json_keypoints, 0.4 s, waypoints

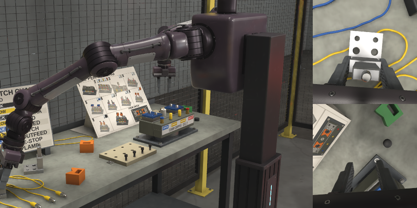R 551 -289 161, 0 0 -100, -70 -71 0, 38. L 474 703 34, 14 31 -94, 90 -43 0, 48. Base. Camera -739 1449 657, 59 -77 -25, -79 -61 1
{"right": {"points": [551.1, -289.0, 281.3, 571.3, -268.3, 161.3, 530.2, -309.7, 161.4]}, "left": {"points": [456.7, 666.0, 146.5, 504.4, 688.6, 33.6, 443.2, 717.7, 33.9]}, "base": [0.0, 0.0, 0.000]}

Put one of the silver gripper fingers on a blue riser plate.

{"right": {"points": [550.8, -289.4, 281.4, 571.0, -268.6, 161.4, 530.0, -310.0, 161.4]}, "left": {"points": [457.0, 648.7, 194.6, 498.6, 669.9, 80.3, 448.2, 698.2, 81.9]}, "base": [0.0, 0.1, 0.000]}
